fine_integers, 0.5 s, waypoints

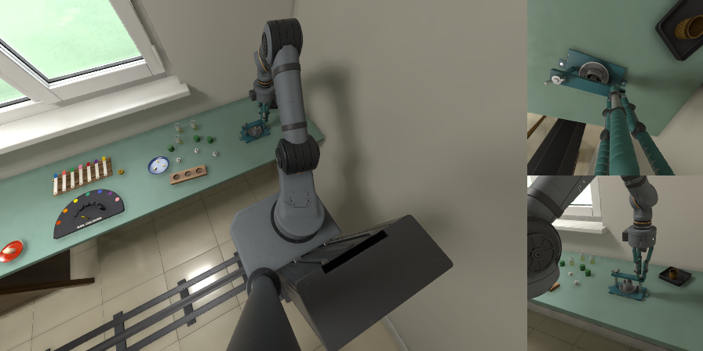R 601 -163 99, 0 1 -100, 88 -47 -1, 16. Base. Camera -4 142 800, 39 -19 -90, -44 -90 0
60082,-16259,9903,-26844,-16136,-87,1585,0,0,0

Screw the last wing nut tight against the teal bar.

60085,-16246,9903,-27343,-15279,-88,8,2,-16,-4
